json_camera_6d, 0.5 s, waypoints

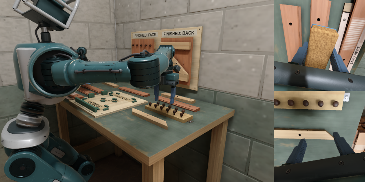R 124 38 821, 0 97 26, 82 14 -55, 66. L -384 -80 1336, 0 97 25, -84 14 -53, 51. Base. Camera 361, -1 -97 -26
{"right": {"position": [0.124, 0.038, 0.821], "rotation": [0.570, -0.216, 0.793, 0.822, 0.144, -0.552], "gripper": 0.066}, "left": {"position": [-0.384, -0.080, 1.336], "rotation": [0.549, 0.210, -0.809, -0.836, 0.143, -0.530], "gripper": 0.051}, "base": [0.000, 0.000, 0.000]}

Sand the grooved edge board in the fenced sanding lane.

{"right": {"position": [0.123, 0.037, 0.821], "rotation": [0.573, -0.213, 0.792, 0.820, 0.142, -0.555], "gripper": 0.066}, "left": {"position": [-0.387, -0.082, 1.338], "rotation": [0.553, 0.215, -0.805, -0.833, 0.144, -0.534], "gripper": 0.041}, "base": [-0.001, -0.001, 0.003]}
